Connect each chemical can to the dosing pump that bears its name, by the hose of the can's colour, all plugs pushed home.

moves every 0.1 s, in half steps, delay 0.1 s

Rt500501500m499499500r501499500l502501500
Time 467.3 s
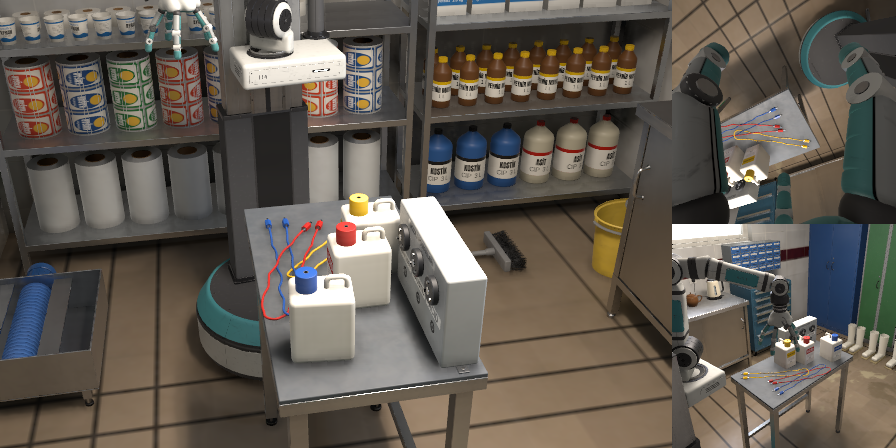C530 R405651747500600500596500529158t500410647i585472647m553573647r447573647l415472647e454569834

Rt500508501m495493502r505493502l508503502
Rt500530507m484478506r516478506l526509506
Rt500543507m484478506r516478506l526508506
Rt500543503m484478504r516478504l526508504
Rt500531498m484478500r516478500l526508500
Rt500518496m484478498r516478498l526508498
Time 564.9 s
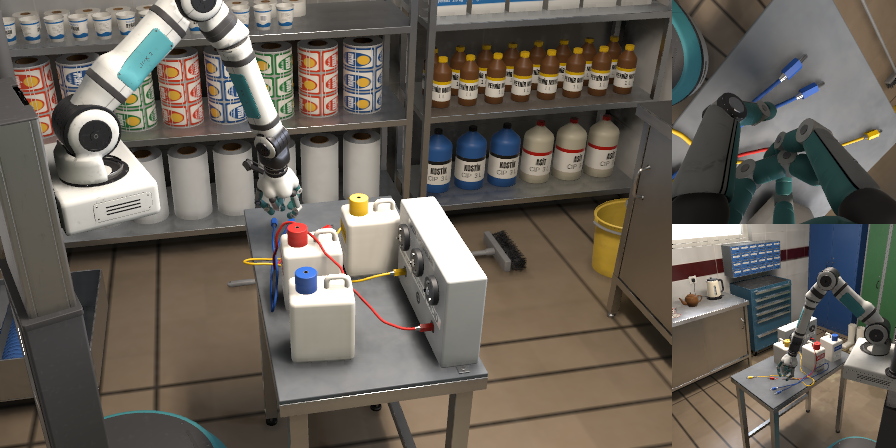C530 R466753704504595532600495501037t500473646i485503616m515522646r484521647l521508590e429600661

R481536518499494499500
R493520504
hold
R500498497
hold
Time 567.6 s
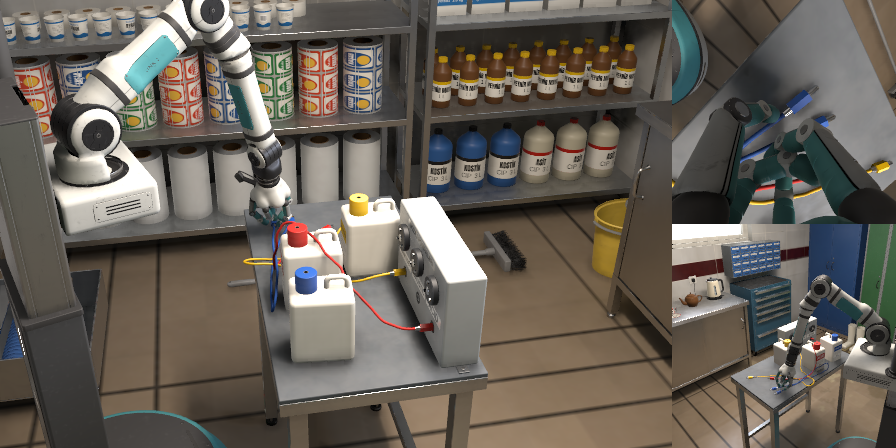C530 R461764710503595531600495505024t500478646i485503616m513518646r490513647l521508590e431609669

R499518501
R501510501
R500504500
hold
hold
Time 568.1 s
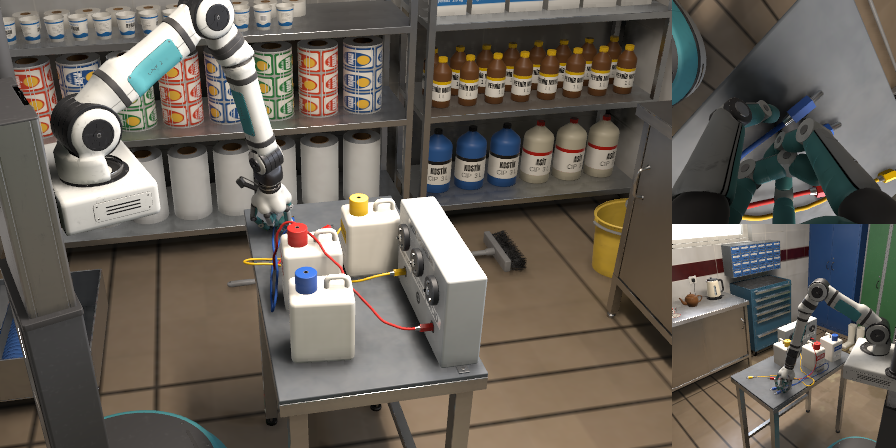C530 R461767710503595531600495505024t500478646i485503616m513518646r490513647l521508590e432612670

Rt500519497m492489498r503497500
Rr511486492
Rm492489497r511485491
Rt500508496m491488494r511485490
Rt500511492m490486492r508488492
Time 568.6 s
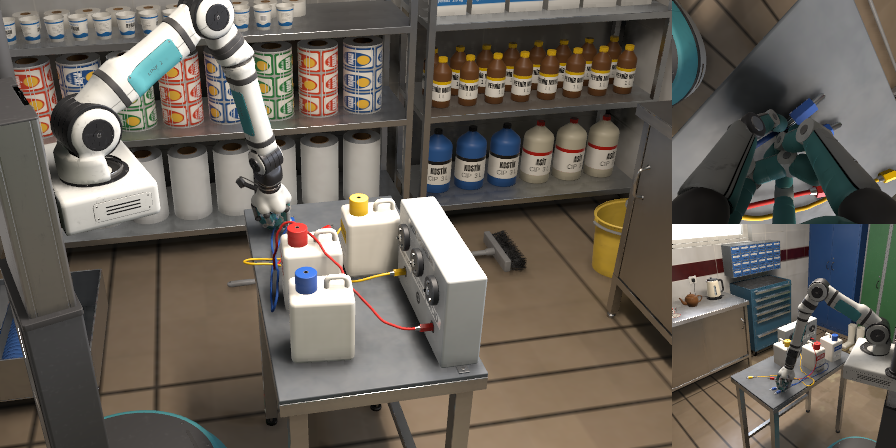C530 R461767711503595531600495505004t500492646i485503616m508510646r494508645l521508590e432612670

Rt500512491m490487491r507490492
Rt500515490r507491493
Rt500518488
Rt500520486
Rt500522485
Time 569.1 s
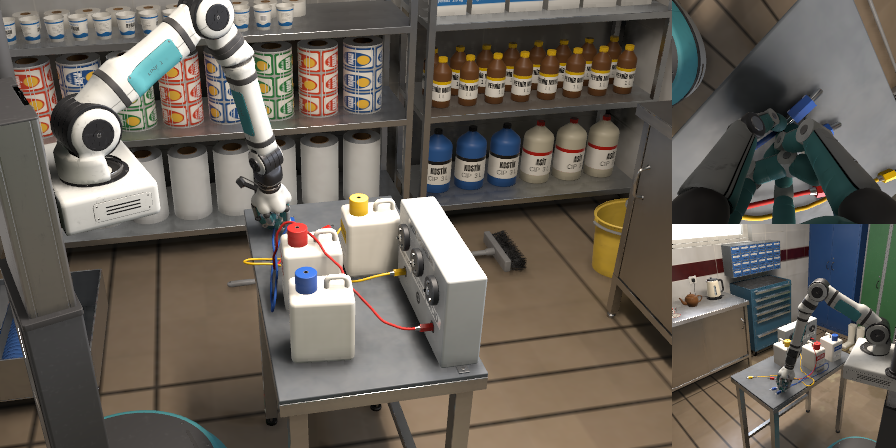C530 R461767711503595531600495505002t500492646i485503616m505507645r494507645l521508590e432612670

Rt500523484
Rt500523483
Rt500508494m500501497r497503501
Rt500480504m507509500
Rt500480504m508508500
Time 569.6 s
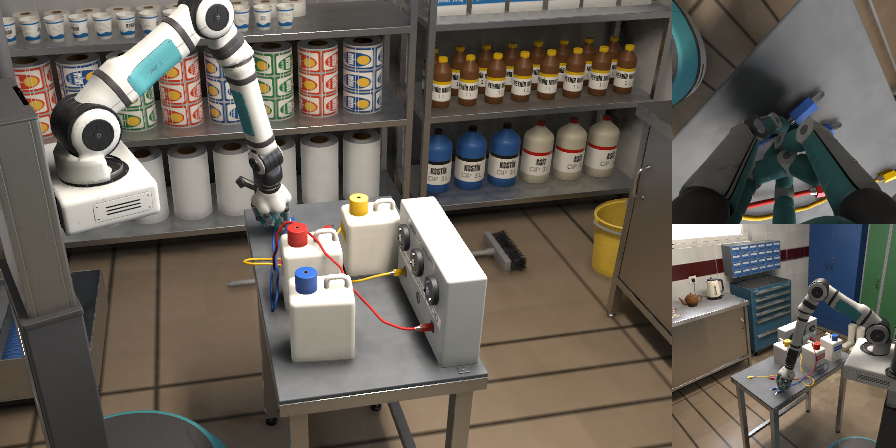C530 R461767710503595531600495505002t500495645i485503616m505510646r494509646l521508590e432612670

Rt500480503m508509501
Rt500492499m504504501
Rt500494498
Rt500506495
Rt500508497
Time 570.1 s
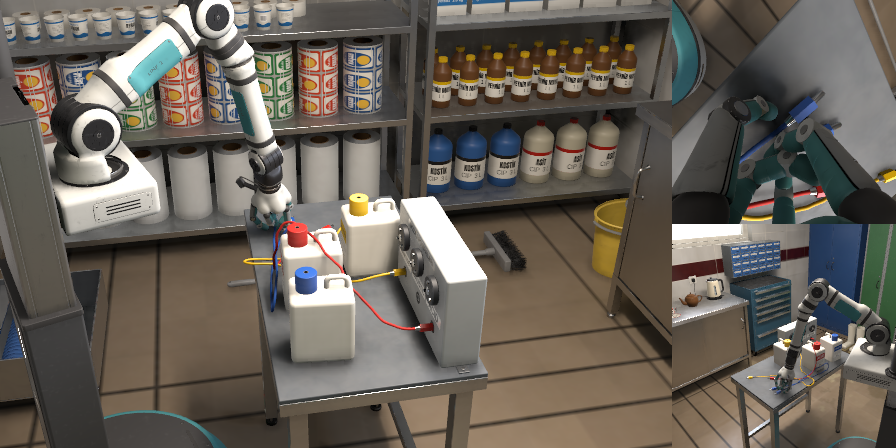C530 R461767710503595531600495505026t500474646i485503616m514519646r491511647l521508590e432612670

hold
hold
Rt500501501
Rt500499502
hold
Rt500498502
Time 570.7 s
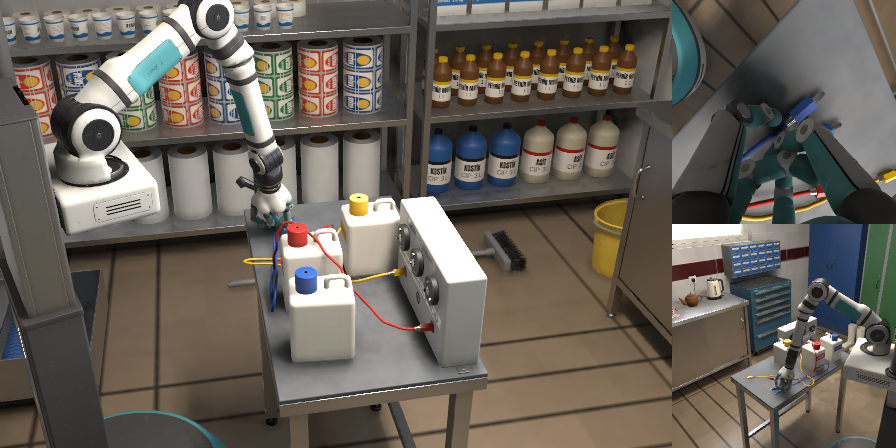C530 R461767710503595531600495505021t500481645i485503616m514519646r491511647l521508590e432612670

R500500503494498500500
R503500506489498500500
R501500504r500501500
hold
Rt500501499
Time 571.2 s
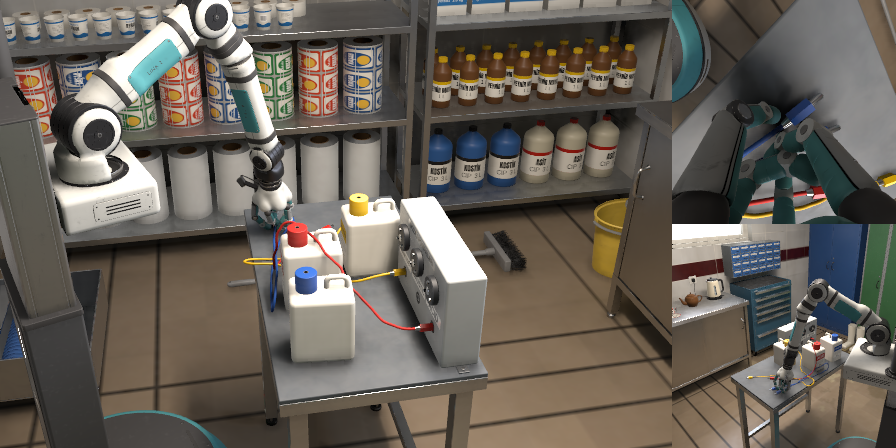C530 R462768712503596526600495506022t500480646i485503616m514519646r492511646l521508590e431612672

Rt500506494r500502501
Rt500514495m493491500r501499501
Rt500518496m492490499r511485491
Rt500516496m492489497
R500500497500498500500t500512495m490486494
Rt500517488m491485492
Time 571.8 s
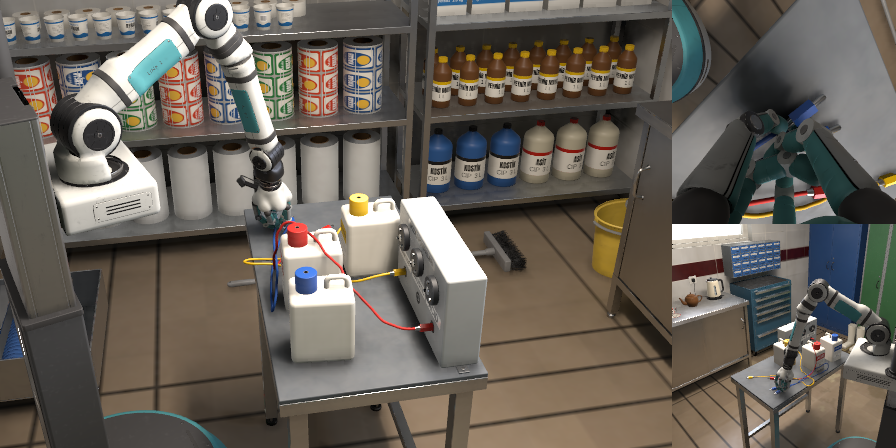C530 R462768711503596526600495506004t500494643i485503616m507512646r495508646l521508590e431612672

Rt500518487m491485492
Rt500520485m492487492
Rt500521485m489482487
Rt500521484
Rm489481486
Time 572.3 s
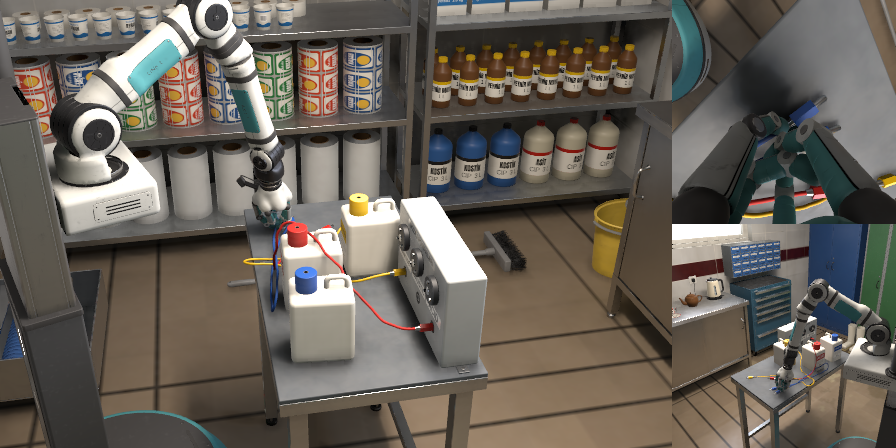C530 R462768711503596526600495507002t500495643i485503616m506511647r495509646l521508590e431612672

R500500500t500520484
hold
Rt500519485
hold
R500496497
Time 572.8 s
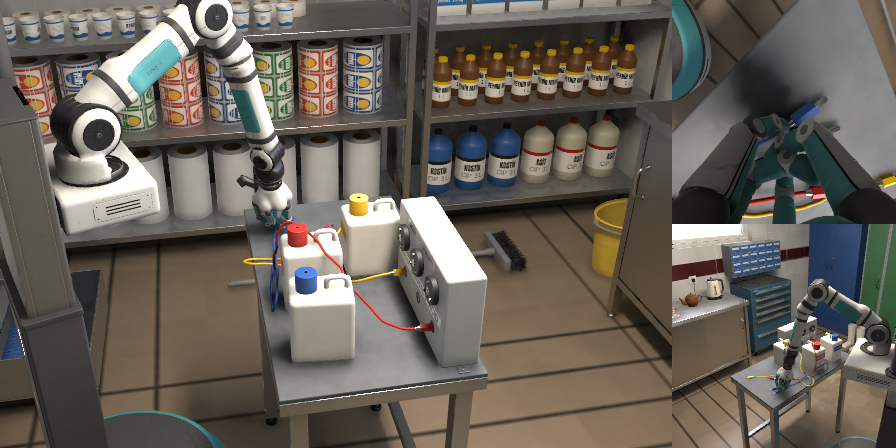C530 R462768712503596526600495507002t500496644i485503616m506511647r495509647l521508590e431612672

R500490497
R500480497
R503468494
R507460490
R512456486
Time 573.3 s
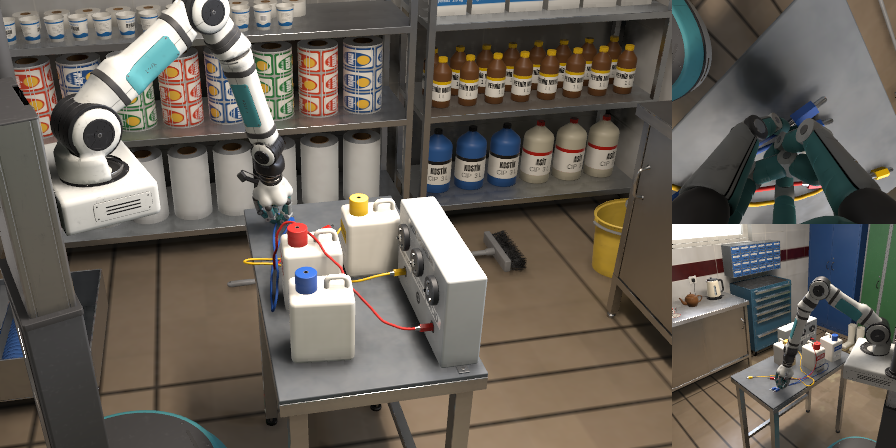C530 R463762711503596526600495507002t500496644i485503616m506511647r495509646l521508590e429607669

R512462486
hold
R502494496
hold
hold
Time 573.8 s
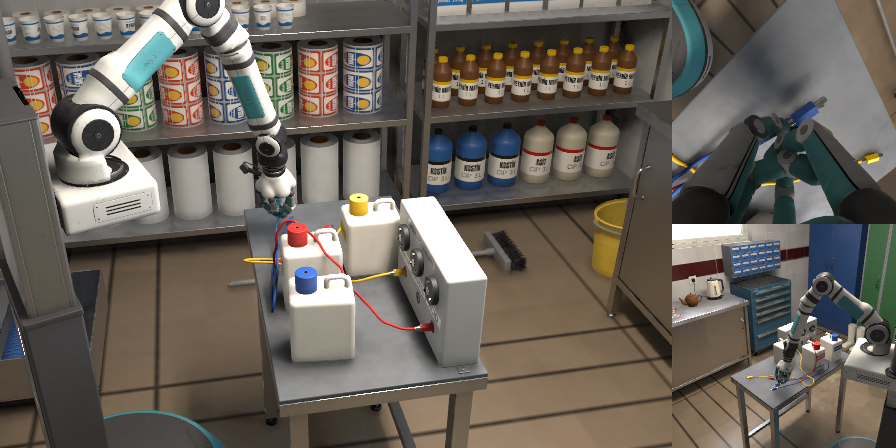C530 R465757709503596526600495507002t500496644i485503616m506511647r495509647l521508590e428604667

R515476481501504501500
R531454460503506506500
R544444436504510510500
R549444421504516513500
R548442414507520513500
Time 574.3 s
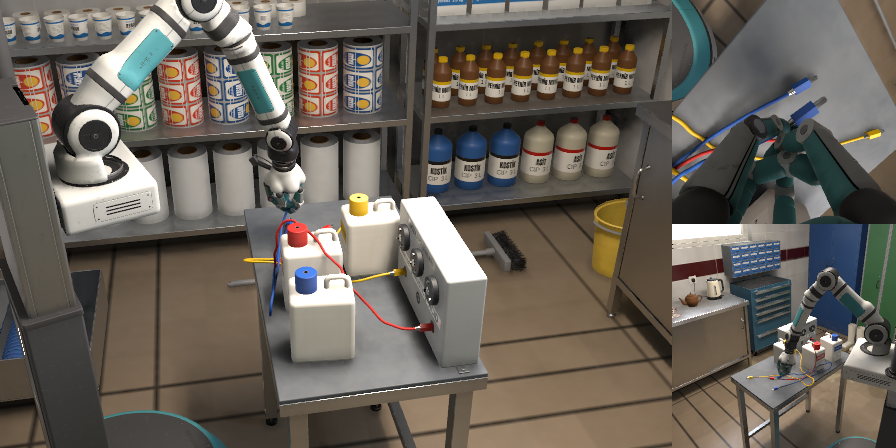C530 R472748700499596528600500501002t500497644i485503616m506511647r495509647l521508590e429599659

R545442414508522512500
R542442414508526512500
R542440414510528510500
R542438414511530509500
R541438415511532509500
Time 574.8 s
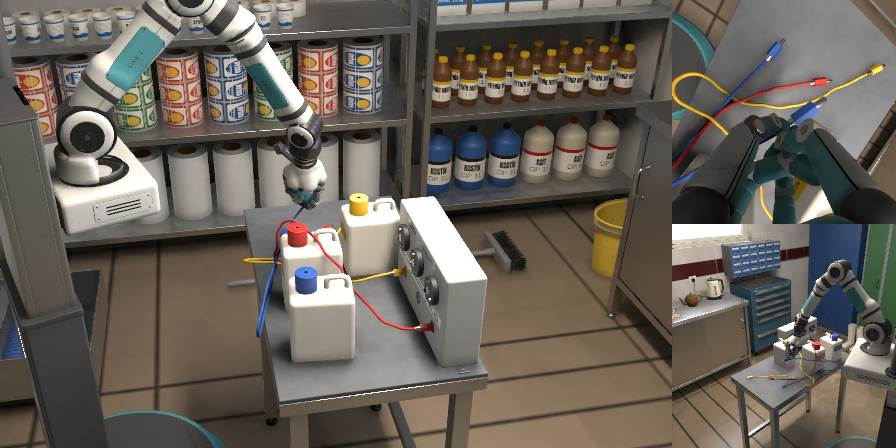C530 R484732677497593537597512478002t500496644i485503616m506511647r495509647l521508590e429592641

R542440416511534506500
R544442415511534506500
R547448412510534510500
R550456410507534513500
R554476408502534517500
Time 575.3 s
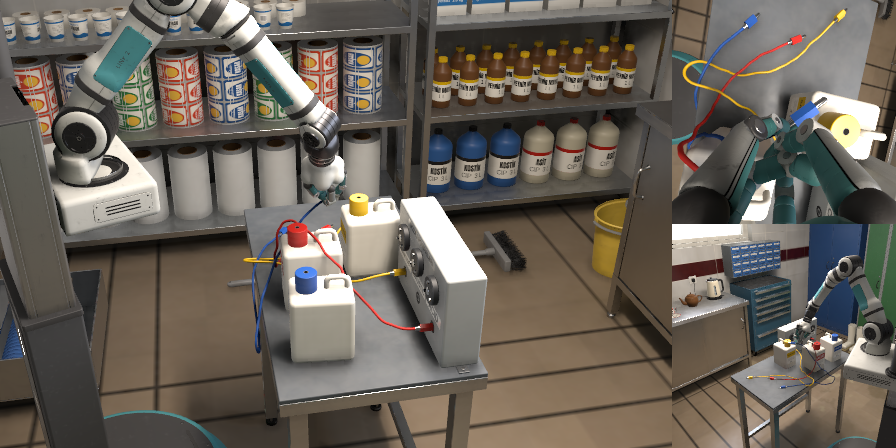C530 R497717654503589546584523451002t500496644i485503616m506511647r495509647l521508590e425587626

R558496410498532521500
R559522414494530522500
R556540417489528524500
R551556422489528524500
R546566426492528521500
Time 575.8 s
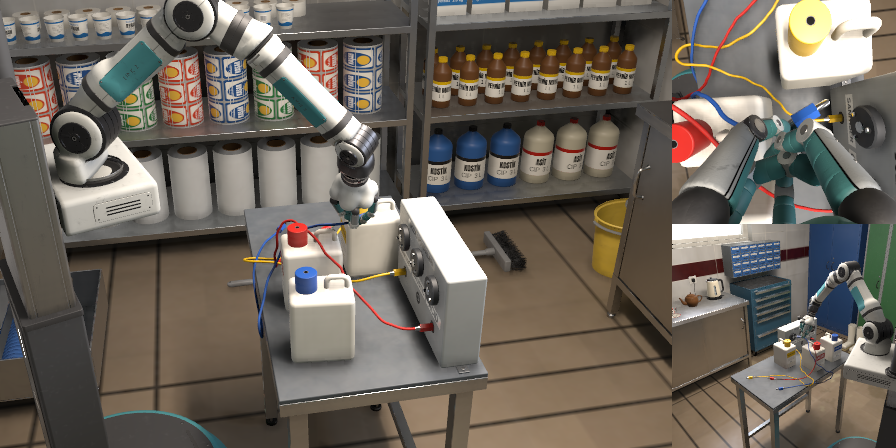C530 R514723629496591541557536426001t500497644i485503616m505512647r494509647l521508590e439600614

R542572428498528516500t500501498
R538576429504530510500t500505494
R536576428514534503500t500505495
R533574427521536496500t500508493
R528566433524534488500t500513491
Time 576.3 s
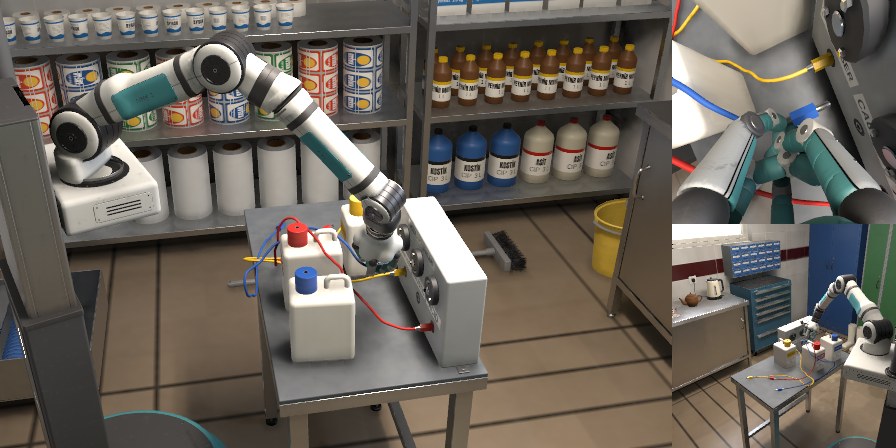C530 R525743609501587550530547417000t500491645i485503616m504507645r494502644l521508590e450623601

R522556444523530484500t500517488
R514546465517524486500t500522485
R506538486510516490500t500525482
R501520499t500528479
R499504501t500510493
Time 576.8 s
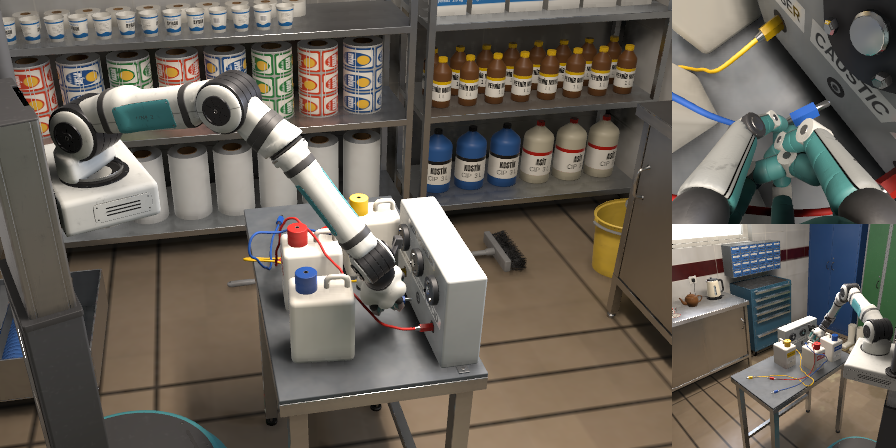C530 R529755601518578559519556420000t500494645i485503616m503509646r494504644l521508590e451634592

Rt500512491
Rt500511491
Rt500513490
Rt500515488
R497498503t500517486
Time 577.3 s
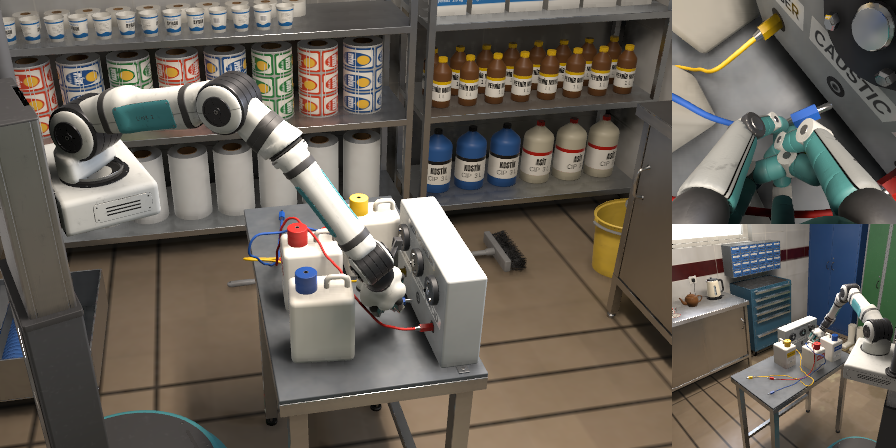C530 R529755601519578559520556420000t500494644i485503616m503509646r494504644l521508590e451634592

R496496504t500520484
Rt500522482
Rt500524481
R499498501t500525481
Rt500525481
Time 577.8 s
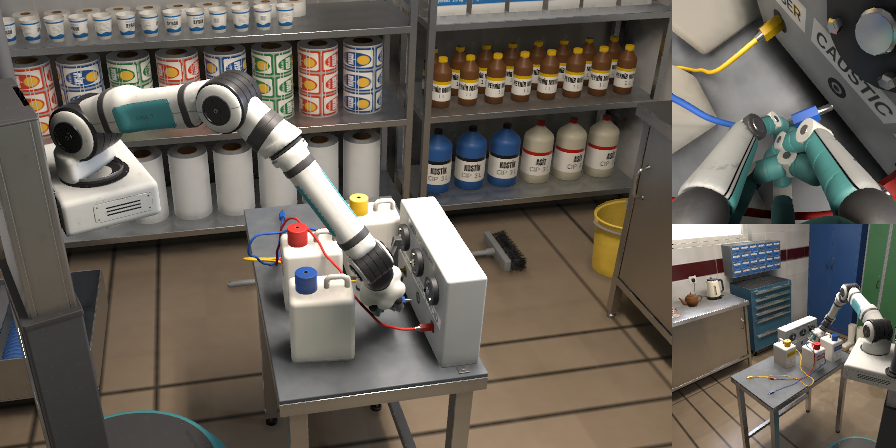C530 R529755602519578559520556420000t500495644i485503616m503510646r494505645l521508590e451633592

hold
Rt500521484
Rt500518486
Rt500515488
R497500503493500498500
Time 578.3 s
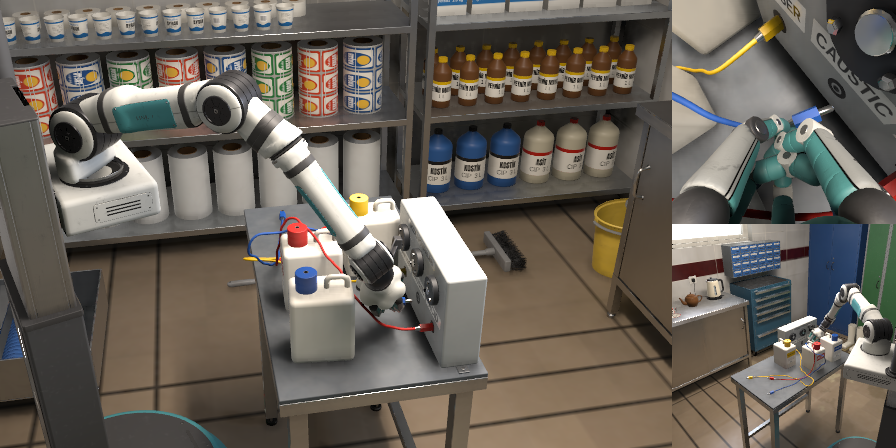C530 R529755602519578559520556420000t500497644i485503616m503511646r494506645l521508590e451633592

R496506507483502494500
R495510513473504492500t500504495
R497512517464504490500t500502495
R498516518458504490500t500502495
R498520518455504490500t500506494
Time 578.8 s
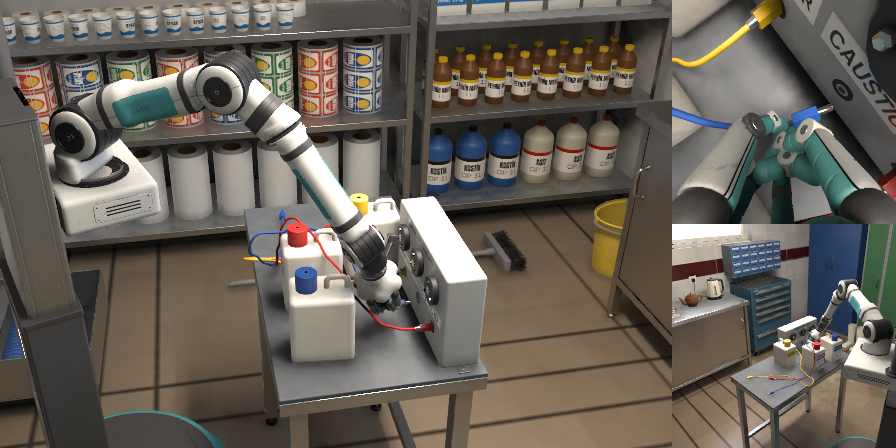C530 R529758604525588540520536409000t500493644i485503616m503508645r493502644l521508590e451626598

R497520517455504490500t500512491
R495516515458504490500t500516489
R495514513465504492500t500513492
R498512513475504494500t500510495
R498514510486502497500t500509496
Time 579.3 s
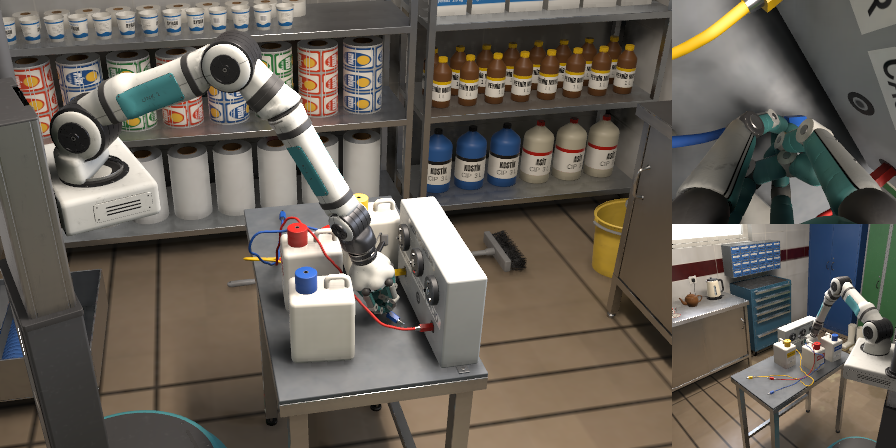C530 R529764607534594504518497402000t500493644i485503616m504504644r493501643l521508590e452620613

R498518504t500508496
R497516500t500508496
Rt500508496
hold
hold
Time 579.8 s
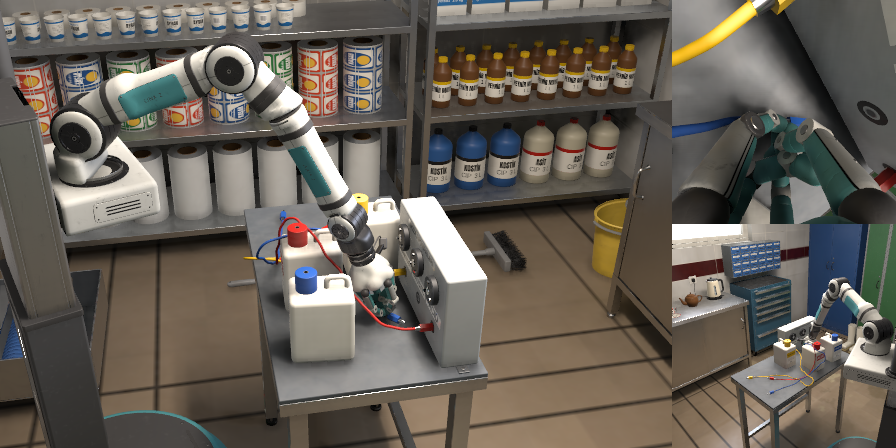C530 R529766608534594501517495402000t500492645i485503616m504503643r493501643l521508590e453622614

Rt500507496
hold
R497496497t500507497
R497482497
R497476500t500506498
R497482500
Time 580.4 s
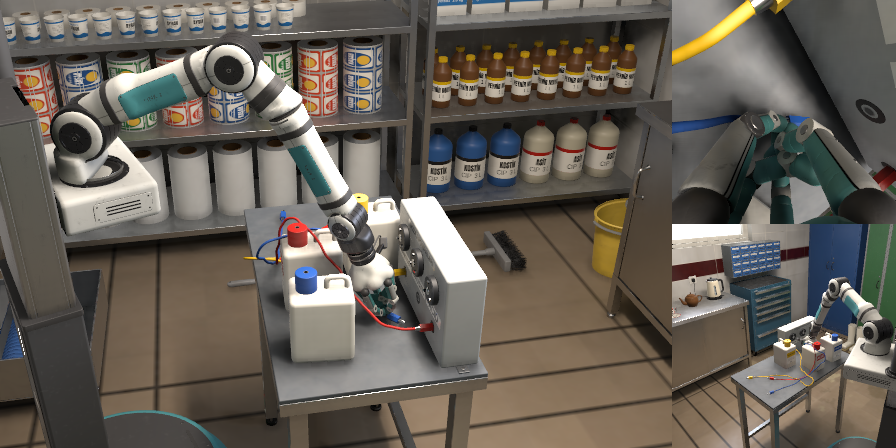C530 R529764608534594501518495402000t500492646i485503616m504503643r493501644l521508590e451620614

Rt500505498
hold
Rt500505497
hold
Rt500493500m502506502r499510503
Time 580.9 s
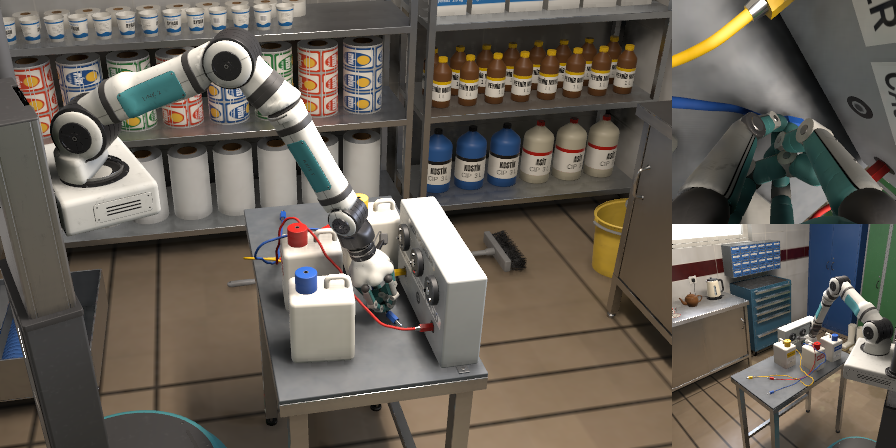C530 R529763608534594501517495402000t500492646i485503616m504503643r493501644l521508590e451619614

Rt500487501m506511502
Rt500490500m506511502
Rm507511502
Rt500499499
hold
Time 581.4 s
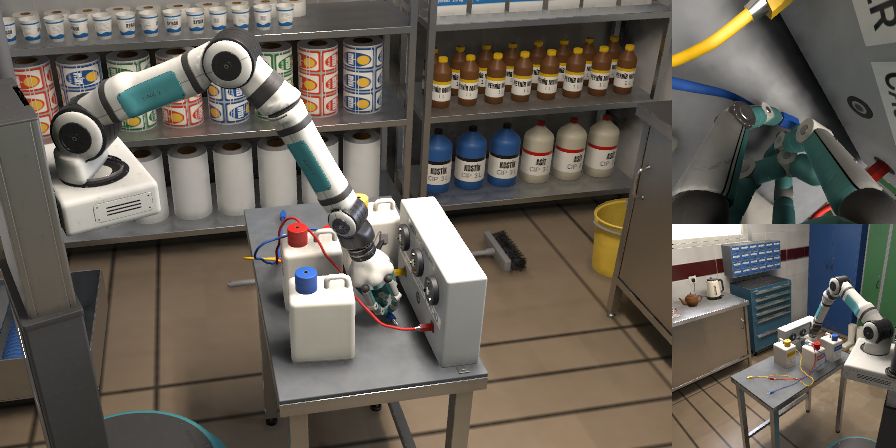C530 R529763608534594501517495402016t500482646i485503616m510513645r492511646l521508590e451619614

hold
Rt500499501
hold
hold
Rt500499500
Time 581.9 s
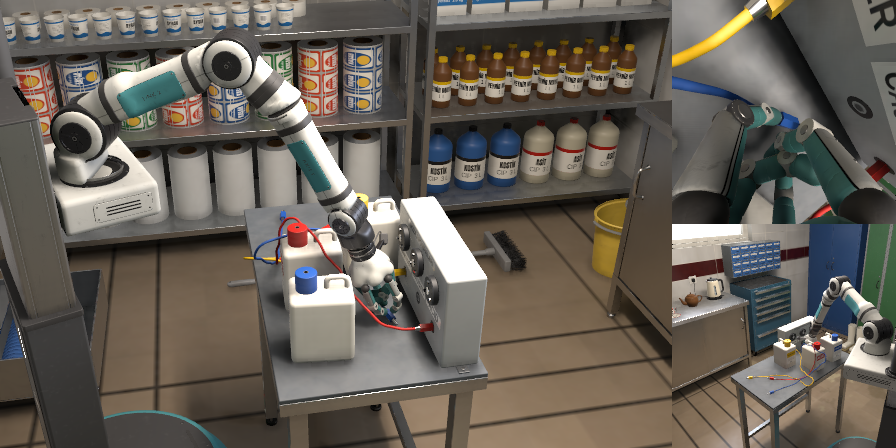C530 R529763608534594501517495402021t500481646i485503616m513518647r492511647l521508590e451619614

R497498500500502500500
R493496501506514500500
R490492501513528499500
R487490501518542499500
R484488504524554499500
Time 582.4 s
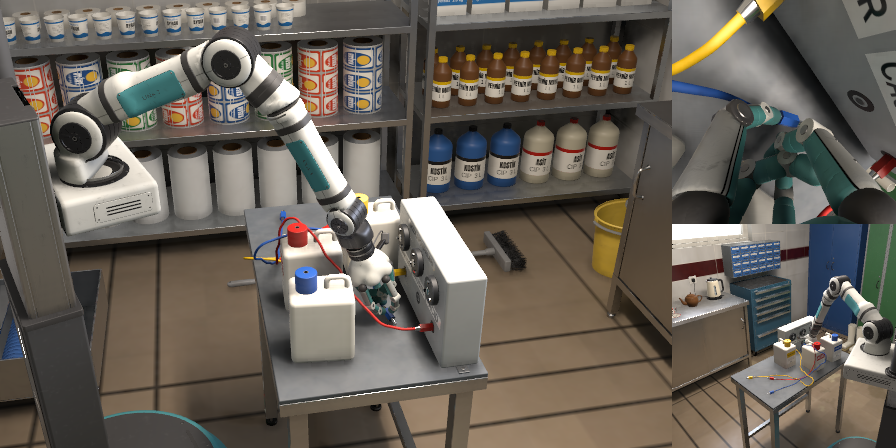C530 R528762608534594502503501400021t500481646i485503616m513518647r492511647l521508590e450618614

R484492504527562499500
R489494502530566500500
R490496504530566500500
R490494504530566500500
R491498505530566500500
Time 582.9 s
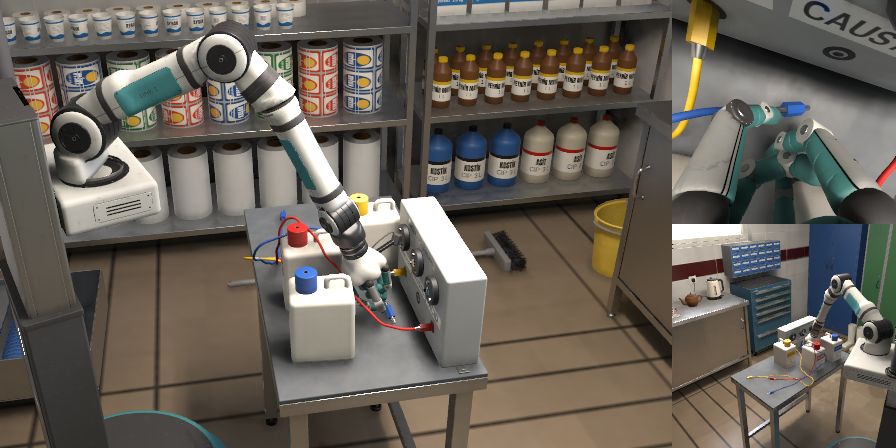C530 R525761609537593506447526419021t500481646i485503616m513518647r492511647l521508590e449615613

R496502507530566500500
R500504506528564501500
R503506506525556501500
R501504504516536499500
hold
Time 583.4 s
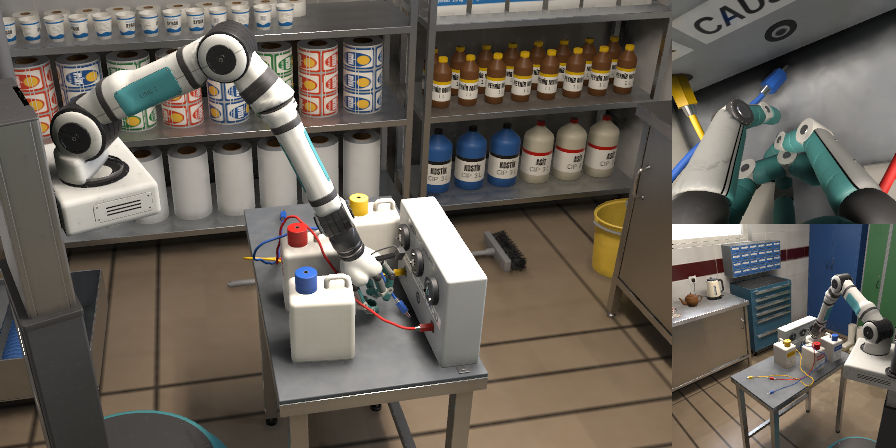C530 R526762610540591508416540464021t500480646i485503616m513518647r492511647l521508590e449616613

hold
hold
hold
hold
hold
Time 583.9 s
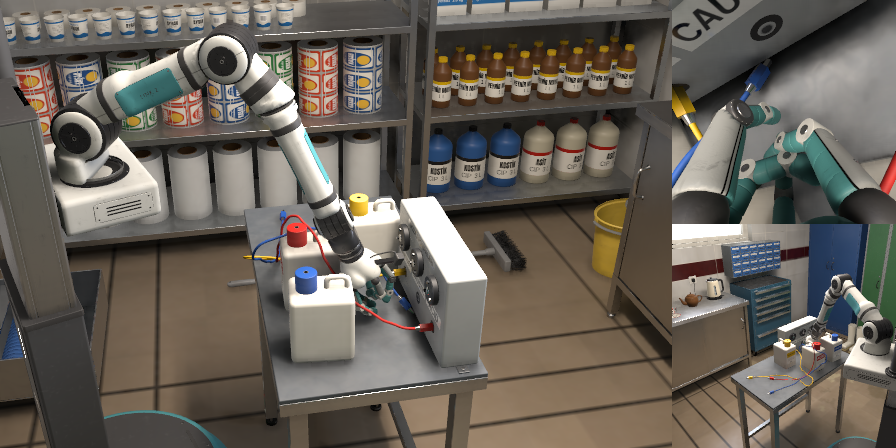C530 R525762610539591509413540471021t500480646i485503616m513518647r492511647l521508590e450616613

hold
hold
hold
hold
R512484510510506493500
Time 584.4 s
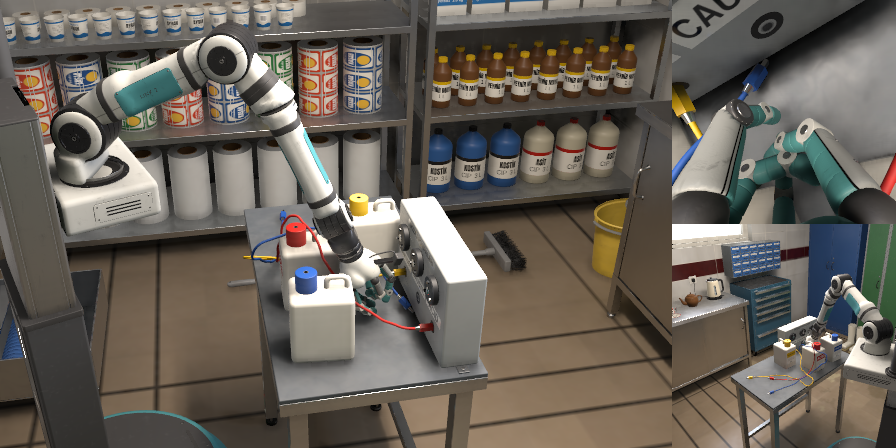C530 R525762611540591508413540471021t500480646i485503616m513518647r492511647l521508590e450616613

R521474519523512489500
R523474519529516487500
R522484518532516487500
R518494513530514488500
R514498506526514490500
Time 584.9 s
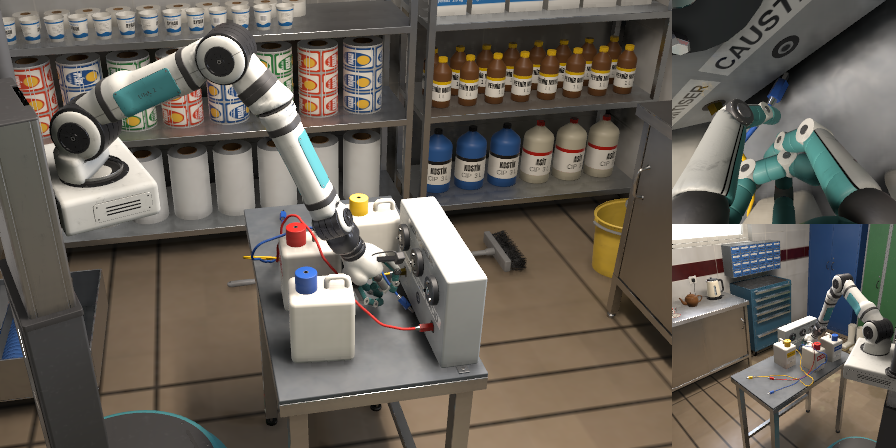C530 R530758615548585522415551489021t500480646i485503616m513518647r492511647l521508590e449617610

R508502506520510492500
R504506504511504495500
hold
R500500500501500499500
hold
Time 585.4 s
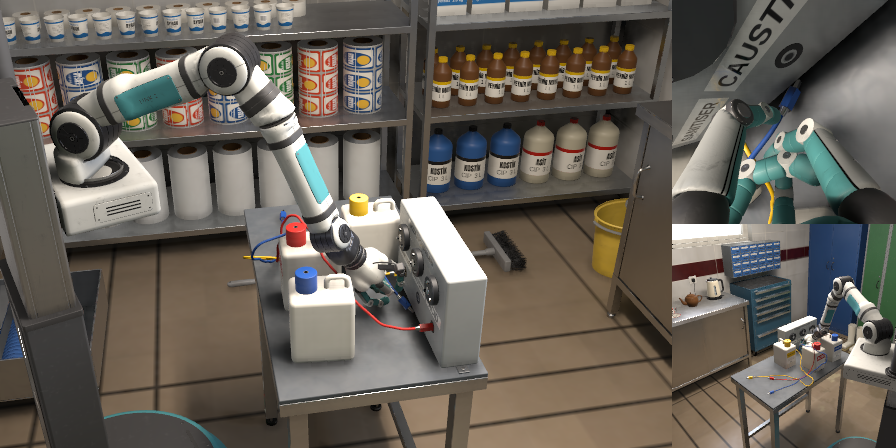C530 R533759617555578530418557503021t500480646i485503616m513518647r492511647l521508590e451620608

R497498500
R499498501
R504504507
R512512513
R514516512
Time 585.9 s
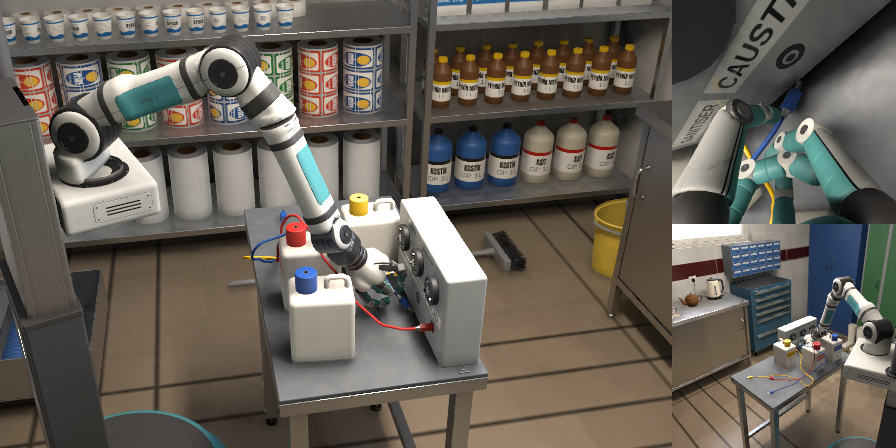C530 R534760618555578531418557504021t500480646i485503616m513518647r492511647l521508590e452622608

R510512507
R504506504
hold
hold
hold
Rt500514499m492489497r498504500
